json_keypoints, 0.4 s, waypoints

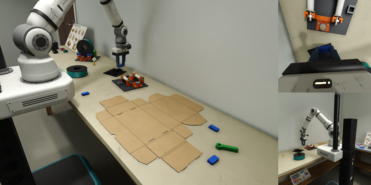R 574 144 910, 0 1 -100, -99 -13 0, 38. Base. Camera -55 -822 1294, 57 68 -46, 78 -62 5
{"arm": {"points": [574.4, 143.5, 1029.6, 602.9, 147.9, 909.5, 545.2, 140.4, 909.7]}, "base": [0.0, 0.0, 0.000]}

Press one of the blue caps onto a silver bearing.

{"arm": {"points": [614.9, 56.0, 1024.7, 639.2, 54.1, 904.7, 591.1, 57.8, 904.6]}}
